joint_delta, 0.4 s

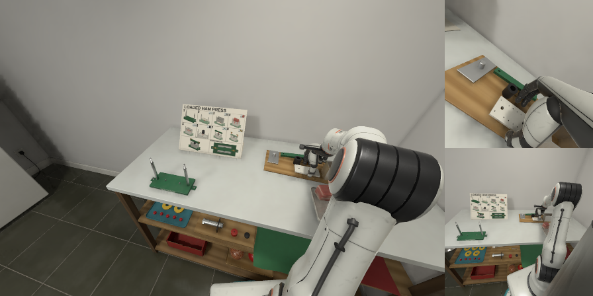R joints 35 18 99 7 32 -35, 623 -347 45, -2 -5 -100, 94 -35 0, 76, tips 21 18 177, 34 115 178, 9 115 178, -14 57 94, -31 55 85. Torso joints 403. Base. Camera 29 151 625, 81 -4 -59, -5 -100 0

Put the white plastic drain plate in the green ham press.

R500506509512483496501t500500500i500500500m500499501r499500500l500500500 B500500500
